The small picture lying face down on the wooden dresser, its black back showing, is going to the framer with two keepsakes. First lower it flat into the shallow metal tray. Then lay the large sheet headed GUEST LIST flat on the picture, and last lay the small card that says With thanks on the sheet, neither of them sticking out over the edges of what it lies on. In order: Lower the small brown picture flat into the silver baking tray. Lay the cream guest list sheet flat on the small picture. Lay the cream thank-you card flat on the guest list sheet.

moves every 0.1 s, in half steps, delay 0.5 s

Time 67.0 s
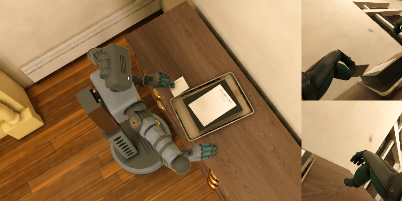C570 R516957342578562511561421509062t514509624i521585625m504586626r488586621l473587610e483889313 L475963430591538485463593506000t515459623i524449625m506447625r490457556l478458551e367950477

L587494450502496502500
L585494453
L570494460500498500500
L551496468500498500500e562492479
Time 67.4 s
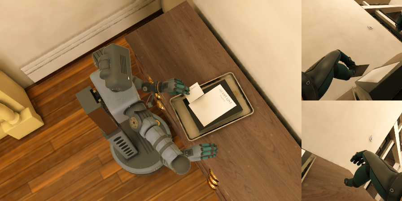C570 R516957342578562511561421509062t514509624i521585625m504586626r488586621l473587610e482889313 L497961418591539487461592505000t515459623i524449625m506447625r490457556l478458551e384963455

L526498484e537494491
L506500497e512498497
Le502500498
hold
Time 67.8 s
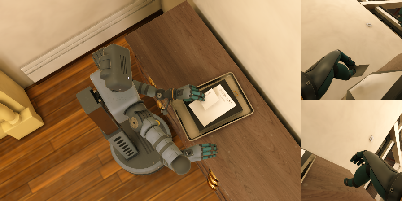C570 R516957342578562511561421509062t514509624i521585625m504586626r488586621l473587610e482889313 L513960408591540489460592505000t515459623i524449625m506447625r490457556l478458551e397964445

L498502500
L500512500500500502500
L500520500e513498513
L498528500499500506500e511498515
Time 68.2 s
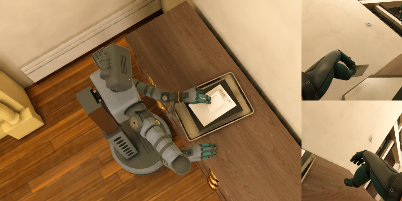C570 R516957342578562511561421509062t514509624i521585625m504586626r488586621l473587610e482889313 L519960405591540490460592505000t515459623i524449625m506447625r490457556l478458551e406963442

L494532501501500512500t503491497i497508497e503500508
L490530501503500516500e490502495
L488524503502500518500e484502482
L490516501503500516500e484502476
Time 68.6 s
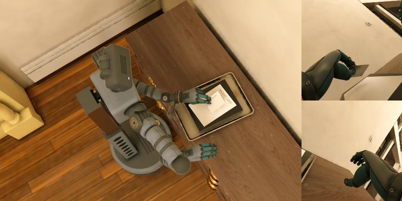C570 R516957342578562511561421509062t514509624i521585625m504586626r488586621l473587610e482889313 L519962405591541490459591504000t515459623i524449625m506447625r490457556l478458551e406963442

L492510501501500510500e490502479
L496504502499500506500e495500488
L498502500500500502500e501500494
L498500502e502500498
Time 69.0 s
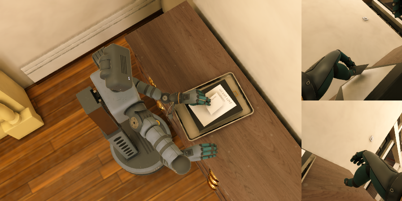C570 R516957342578562511561421509062t514509624i521585625m504586626r488586621l473587610e482889313 L518969406586551491449586505000t515460623i523449626m506448624r490457556l478458551e405963443

Le502500498
hold
hold
Lt501492497i499506498m500504498
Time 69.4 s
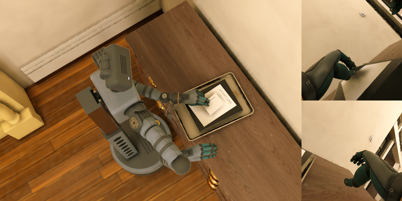C570 R516957342578562511561421509062t514509624i521585625m504586626r488586621l473587610e482889313 L517971406583556491445583506000t515461624i523449625m506448624r490457556l478458551e403963441

Lt500497499i500502499m500501499
Lt500501500i500499500m500499500
Li500498500
Lt500502500i500498500m500498500
Lt500502500i500498500m500497500
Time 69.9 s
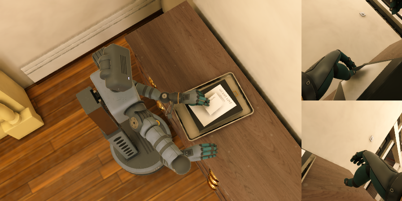C570 R516957342578562511561421509062t514509624i521585625m504586626r488586621l473587610e482889313 L517971406583555491445583506000t515461624i523449626m506448624r490457556l478458551e403964441

Lt500506500i499493500m500494500r500501501l500501501
Lt500511500i500485500m500488500r500501502l500500503
Lt500509501i500487500m500490501r500502506l500501504
Li501492500m500493501r500501504l501503504
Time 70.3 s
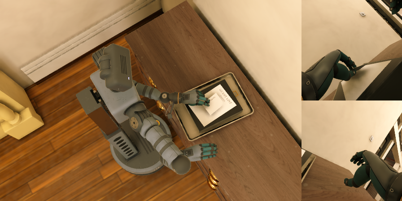C570 R516957342578562511561421509062t514509624i521585625m504586626r488586621l473587610e482889313 L517971406583555491445583506001t515463624i523447626m506446624r490457556l478458551e403964441

Lr500503504l501502505
Lr500502504
L496498500m500499500
L490498501l500500502e497500506
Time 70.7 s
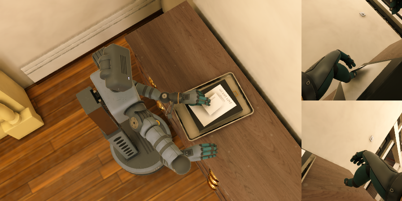C570 R516957342578562511561421509062t514509624i521585625m504586626r488586621l473587610e482889313 L517971406583555491445583506018t515471624i523437626m506438624r490458557l478459553e403964441

L482498502r500499501e491502513
L474498504r500499501e486502519
L468500503r500499501e480502516
L465496505e473502508
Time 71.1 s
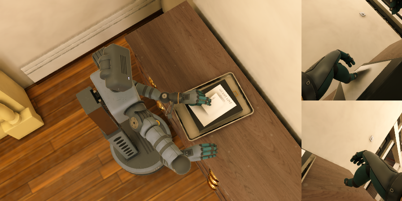C570 R516957342578562511561421509062t514509624i521585625m504586626r488586621l473587610e482889313 L517971406583555491445583506026t515474625i524433626m506433625r490461564l478461558e403964441

L463490505e468502501
L461474507e466502501
L457462510t500502500i500498500m500498500
L451456528500504496500t500507500i500492500m500493500
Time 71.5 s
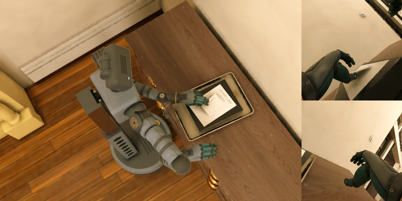C570 R516957342578562511561421509062t514509624i521585625m504586626r488586621l473587610e482889313 L513971406583555491445583506026t515474625i524433626m506433625r490460565l478461560e401964443

L448452545499508492500t500513500i500487500m500487500
L446452561497512488500t500513500i500487500m500487500
L446454569497514486500e444480567
L445454573497514486500e432478538
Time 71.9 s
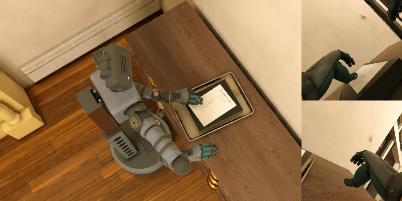C570 R516957342578562511561421509062t514509624i521585625m504586626r488586621l473587610e482889313 L504966408583556491445583506027t515474625i524432626m506432625r490460566l478461560e391964445

L445454571497512488500e425482485
L450462560497510490500e435486460
L462474547499508492500e459490470
L479482528499504492500e481496486
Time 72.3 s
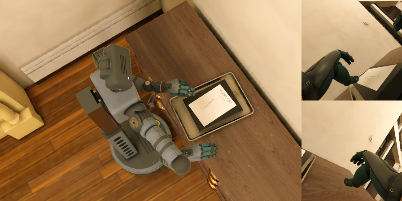C570 R516957342578562511561421509062t514509624i521585625m504586626r488586621l473587610e482889313 L494957418585550485451587508053t515487625i524419626m506419625r490460566l478461560e383963456

Le496500496
hold
hold
hold
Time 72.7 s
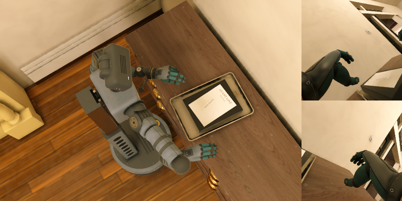C570 R516957342578562511561421509062t514509624i521585625m504586626r488586621l473587610e482889313 L482947433588541475460591511057t515489625i524417626m506417625r490460566l478461560e366958456

hold
hold
hold
hold
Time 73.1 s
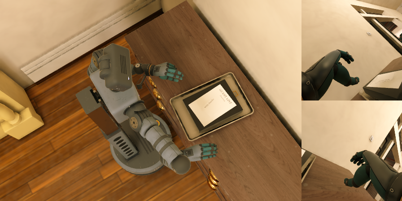C570 R516957342578562511561421509062t514509624i521585625m504586626r488586621l473587610e483889313 L482946434588540475462592511057t515489625i524417626m506417625r490460566l478461560e366958455

hold
hold
hold
hold
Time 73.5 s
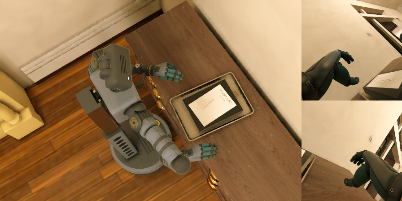C570 R516957342578562511561421509062t514509624i521585625m504586626r488586621l473587610e483889313 L482946434588540475462592511057t515489625i524417626m506417625r490460566l478461560e366958455

hold
hold
hold
hold
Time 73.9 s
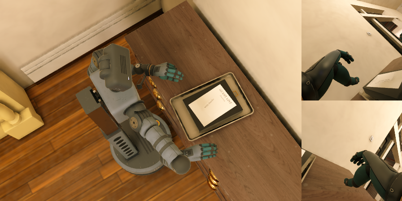C570 R516957342578562511561421509062t514509624i521585625m504586626r488586621l473587610e483889313 L482946434588540475462592511057t515489625i524417626m506417625r490460566l478461560e366958455

done
